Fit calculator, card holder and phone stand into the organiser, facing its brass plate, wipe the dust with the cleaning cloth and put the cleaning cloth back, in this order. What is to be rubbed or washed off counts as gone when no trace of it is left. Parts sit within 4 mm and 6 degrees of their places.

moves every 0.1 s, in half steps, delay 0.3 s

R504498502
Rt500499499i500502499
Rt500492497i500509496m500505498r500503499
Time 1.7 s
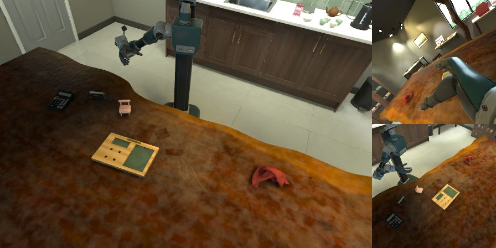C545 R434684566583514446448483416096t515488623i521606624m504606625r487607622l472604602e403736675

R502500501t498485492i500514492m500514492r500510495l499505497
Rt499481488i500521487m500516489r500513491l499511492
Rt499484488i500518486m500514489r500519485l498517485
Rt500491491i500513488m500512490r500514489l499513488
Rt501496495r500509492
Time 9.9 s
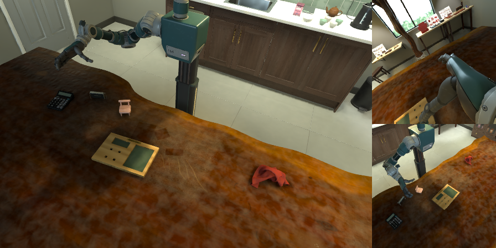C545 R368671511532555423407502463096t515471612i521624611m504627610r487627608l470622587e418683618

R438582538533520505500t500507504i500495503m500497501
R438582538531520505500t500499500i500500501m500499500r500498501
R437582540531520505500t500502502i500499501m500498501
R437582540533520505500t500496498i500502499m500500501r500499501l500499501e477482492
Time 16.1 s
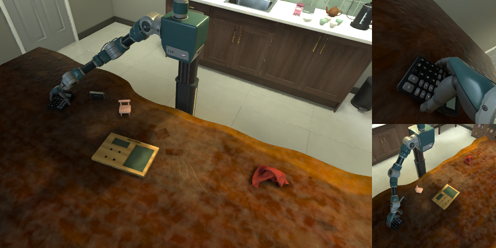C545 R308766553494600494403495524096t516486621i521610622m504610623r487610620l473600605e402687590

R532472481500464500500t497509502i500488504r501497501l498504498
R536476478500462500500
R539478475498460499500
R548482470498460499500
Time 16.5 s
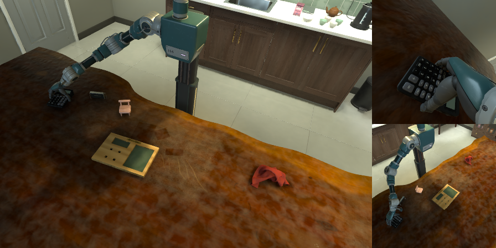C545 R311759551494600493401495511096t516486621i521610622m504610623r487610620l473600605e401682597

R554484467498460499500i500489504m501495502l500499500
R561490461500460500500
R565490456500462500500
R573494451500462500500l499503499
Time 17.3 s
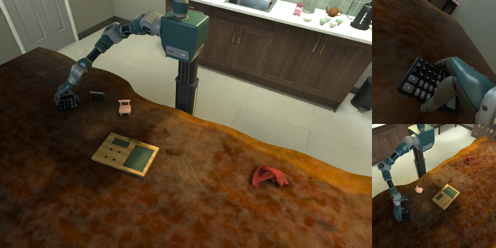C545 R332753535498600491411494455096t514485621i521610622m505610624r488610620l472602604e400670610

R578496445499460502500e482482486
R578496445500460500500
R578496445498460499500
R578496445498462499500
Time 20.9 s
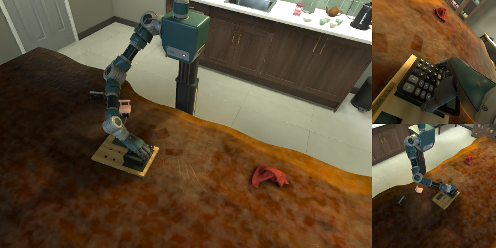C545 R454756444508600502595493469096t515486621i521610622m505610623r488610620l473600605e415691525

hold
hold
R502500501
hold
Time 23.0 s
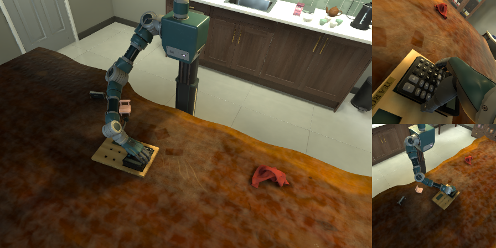C545 R453762443507600504594494467096t515486621i521610622m504609623r488609621l473600605e419691523

R502508501i500491503m500497501
R501498503
hold
hold
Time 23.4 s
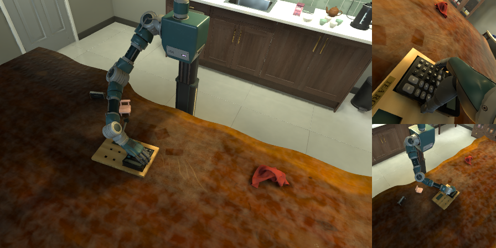C545 R453764443507600504594494467096t514483621i521609623m504608624r488608621l473600604e420692522

hold
hold
R504500502t499509501m500496500
Rt499505501i500495502m500498500r500497501l500501500
Rt500499500i500499500m500500501r500499500l500499500
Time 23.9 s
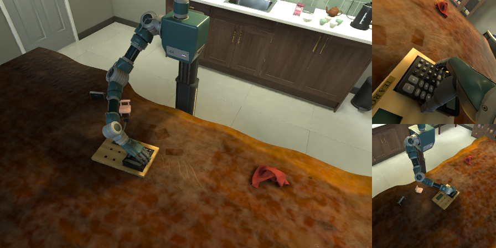C545 R453763443507600504594495467096t514484621i521609623m504609624r488609621l473601604e419692522

Rt500499500i500500499m500501500r500501499l500501500
Rt500499499i500502499m500502499r500502499
Rt500499499i500503499m500503498r500503499l500503499
Rt500498498i500503498m500503498r500503498
Rt500494497i500507495m500507495r500508494l500509494
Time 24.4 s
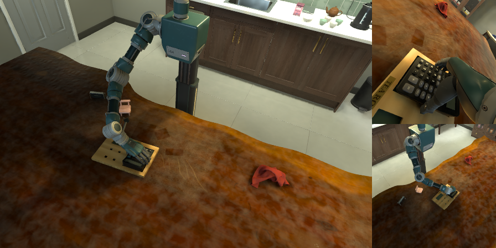C545 R453763443507600504594494467096t515482620i521610622m504610624r487610620l473601604e419692522

Rt500495497l499513490
Ri500504497
Rl500504496
Rl499503497
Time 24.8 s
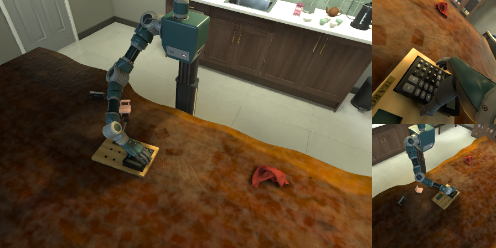C545 R453763443508600504594494467096t515478618i521616618m504616620r487616616l473607600e419692522

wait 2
Re509506500
Re519516502
R506498501e529524504
Re536526502
Re539526501
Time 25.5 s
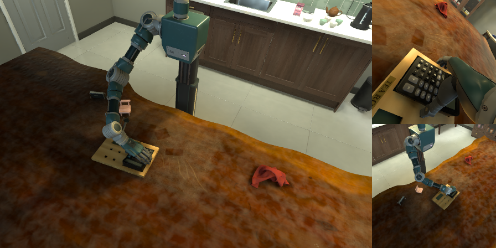C545 R453763443508600504594494467096t515476616i521618617m504618618r487619614l473612596e421693523

R502498501e539524501
R503498499e538520499
Re537518496
hold
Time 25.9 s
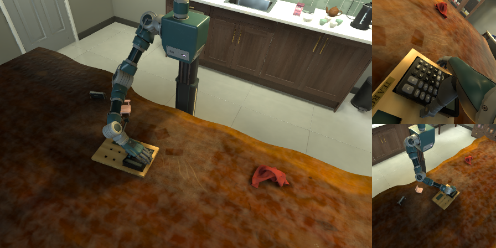C545 R453763443508600504594494467096t515476616i521618617m504618618r487619614l473613596e428698524

hold
hold
R501478503
R501454503
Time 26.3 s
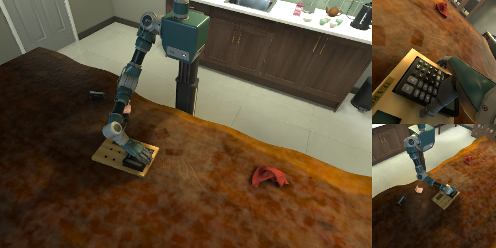C545 R453763443508600504594494467096t515476616i521618617m504618618r487619614l472613596e433701524

R496434509499508497500
R491430516499518493500
R484434528500528491500e484518552
R482440531500534489500t500501500
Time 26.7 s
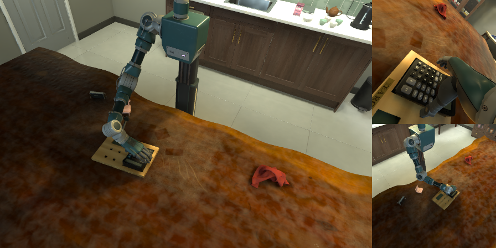C545 R453759443507600504594494467096t515476616i521618617m504618618r487619614l472613596e431701525

R480448537498538488500i500499500
R476454540498538488500
R474462545499536487500t500499500
R470470550499536487500
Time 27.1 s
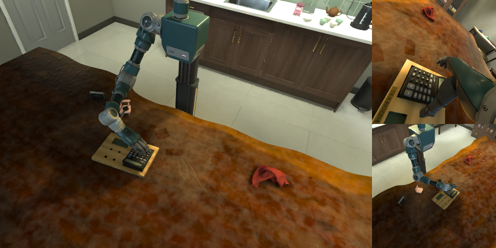C545 R449746448513599501587489451096t515476616i521618617m504618618r487619614l472613596e428704535

R465480557498538488500
R462488562500538489500t500500501i500500501m500499501r500499501l499501499
R459496565498536488500t500503501i500501499m500499500
R457500569498536488500t500508503i500498501m500497501e517508592
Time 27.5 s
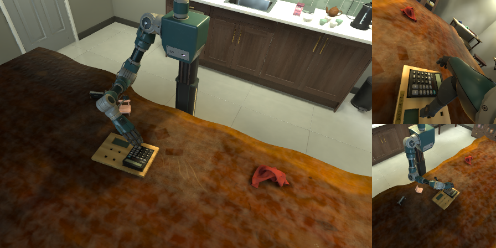C545 R442737458522597495567481428096t515476616i521617617m504618618r487619614l472613596e426709556

R456502570498536488500t501500500i500499501m500499500l499503497e523506593
R456500570499538487500t500497499m500501500e526502590
R455500570501538487500m500501500e528496586
R455502570500536489500t500499500r500499500l500502498e532494582
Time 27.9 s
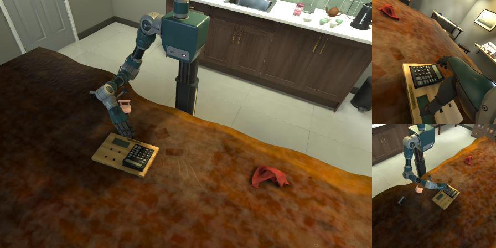C545 R433736471527595488544476414096t515481618i521616617m504616619r487618615l472611597e429711575

R457502569498536488500l500503498e536492577
R457502569498536488500e543490573
R456500570500536489500e546488566
R456502570500536489500l499501499
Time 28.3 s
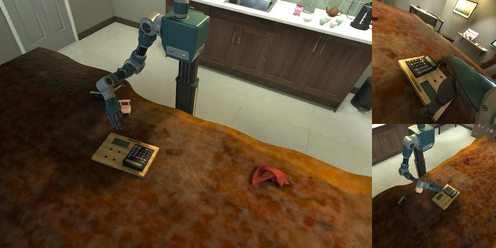C545 R425736483530593481521473406096t515477617i521616618m504617619r487618615l472612597e434710588

R456502570498538488500
R455502570498538488500t500501500r500500501
R455500568500536489500i500499501m500499501
R455502568500536489500
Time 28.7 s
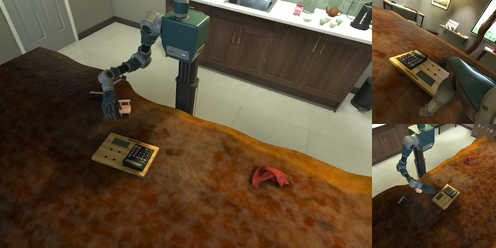C545 R416736497532591472495472404096t515477618i521616618m504617619r487617615l472613596e443708602

R455502568498536488500
R457502569498538488500e549492523
R457502569500538489500e545492517
R457502569501538487500m500499500r500499500
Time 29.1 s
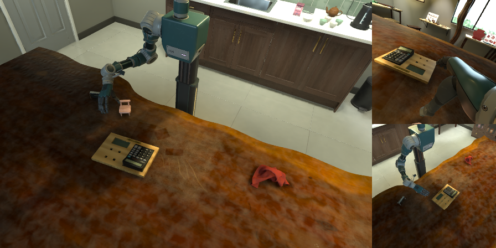C545 R406736512530588463468472409096t515478618i521616619m504616620r487617616l472612597e452705611

R455502568500536489500
R455502568498536488500
R455502568498536488500e516478529
R455502568498538488500e509474534
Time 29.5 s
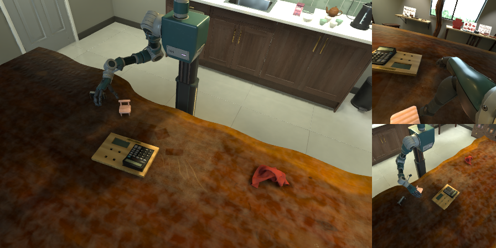C545 R396736528525585454440476424096t515479618i521615619m504616620r487616616l472612597e464702616

R455502568500538489500e511480524
R456502566500538489500i500498501r500500501l500501499e514488513
R459502565500536489500t500501500i500499500e506478522
R459506565501536487500l499502499e500476526
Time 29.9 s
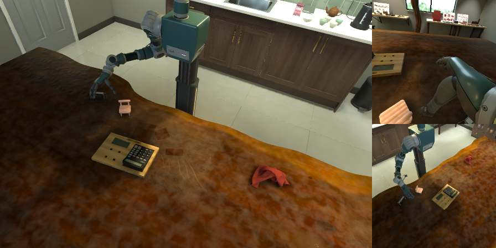C545 R387736540520583447423480439096t515479618i521615619m504615620r487616616l472612597e466699620

R458508562500538489500r500499500e503486514
R462512558498538488500l499501499e509500500
R466516553500538489500e510508491
R468520549500536489500
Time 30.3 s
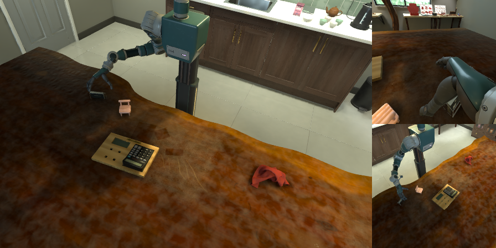C545 R378736554512581443409487462096t515480618i521614619m504615620r488616617l472611598e468695625

R471522542500534489500
R476524535500532491500t500500501i500499501m500499501
R483520523501524494500t500503501i500499500m500499500
R490516513500516496500t500500501i500499501m500499501
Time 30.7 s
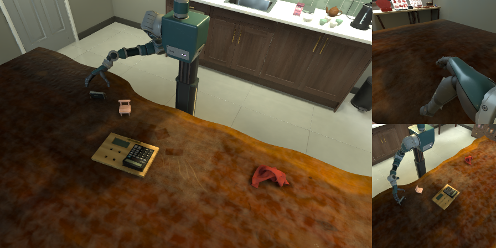C545 R369740567502580440401495490096t515480618i521614619m504615620r488615617l472612597e471697623

R495508507502508496500t500504501i500498500m500499500
R499502502501504498500t500509503i500495502m500497501
Rt500499499i500501500m500500501
R502500496m500501500
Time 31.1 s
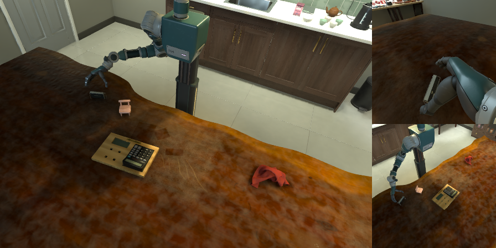C545 R366744572496579439400500506096t515481619i521613620m504614620r488615617l472612597e472699620

Rt500494498
hold
hold
R500498496
